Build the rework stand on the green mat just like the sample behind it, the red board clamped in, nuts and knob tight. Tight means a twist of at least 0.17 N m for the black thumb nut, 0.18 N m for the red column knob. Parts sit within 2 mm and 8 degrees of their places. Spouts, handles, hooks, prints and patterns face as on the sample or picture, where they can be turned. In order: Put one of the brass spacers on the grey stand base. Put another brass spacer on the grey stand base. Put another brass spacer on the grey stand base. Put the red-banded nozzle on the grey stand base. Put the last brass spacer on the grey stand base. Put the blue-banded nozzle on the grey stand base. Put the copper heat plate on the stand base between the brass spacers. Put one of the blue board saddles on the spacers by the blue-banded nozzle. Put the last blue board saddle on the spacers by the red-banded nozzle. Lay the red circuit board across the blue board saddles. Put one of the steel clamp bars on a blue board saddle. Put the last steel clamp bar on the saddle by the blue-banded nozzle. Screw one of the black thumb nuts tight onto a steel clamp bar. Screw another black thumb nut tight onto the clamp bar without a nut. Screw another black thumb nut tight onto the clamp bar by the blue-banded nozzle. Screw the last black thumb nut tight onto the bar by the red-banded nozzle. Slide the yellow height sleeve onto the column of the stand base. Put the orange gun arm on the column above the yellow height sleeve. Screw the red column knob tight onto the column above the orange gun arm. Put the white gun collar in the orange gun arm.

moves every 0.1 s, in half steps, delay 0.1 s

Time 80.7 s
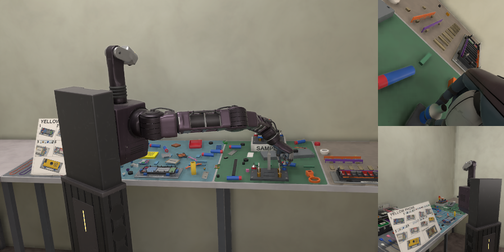C515 R600658652499600500598501482010t513522605i513552606m505537561r492534554l482533549e541591602

R498498501
R497502502
R496506501502500499500
R497506499
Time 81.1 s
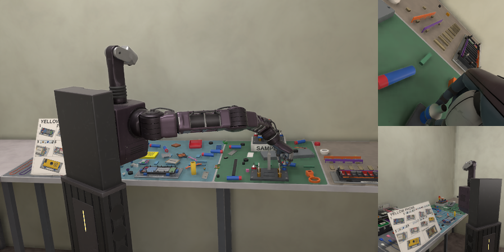C515 R600659652499600500598501482010t513522605i513552606m505537561r492534554l482533549e541592602

R497506499
R496508501
R496510501
R497510499
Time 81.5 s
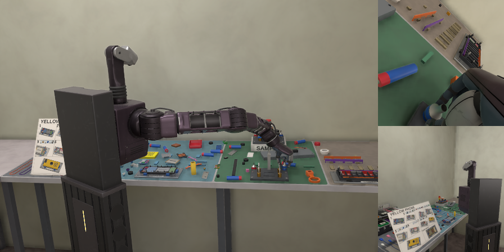C515 R600661652499600501598501482010t513522605i513552606m505537561r492534554l482533549e541593603

R497508499
R497504499
hold
hold
